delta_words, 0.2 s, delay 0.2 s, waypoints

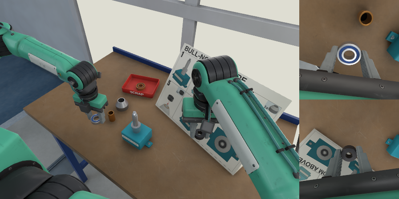R 131 465 335, 1 100 0, -100 1 6, 29. L -220 585 499, 0 100 0, 93 0 -37, 45. Base. Camera 1480, -2 70 71, 100 2 0

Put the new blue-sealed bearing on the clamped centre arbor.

R down 1 tipaway 0 close 10 L right 40 up 90 near 10 tipaway 0 close 10 B500500500
